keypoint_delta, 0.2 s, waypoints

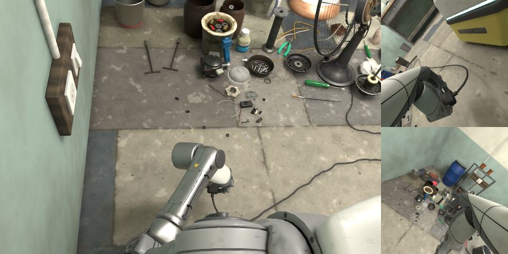R 462 464 607, 0 100 0, -8 0 100, 104, tips 9 -10 133, 25 112 135, 7 113 135, -11 113 131. L 163 1060 516, -3 98 19, -99 -5 9, 30, tips 15 -28 134, 26 -74 135, 7 -74 135, -11 -47 60. Camera 1163, 7 81 58, 100 -8 0

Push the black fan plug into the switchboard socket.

R500500500500500500500500500 L493454496481487517451493531t503468488i497518494m499517493r500500500
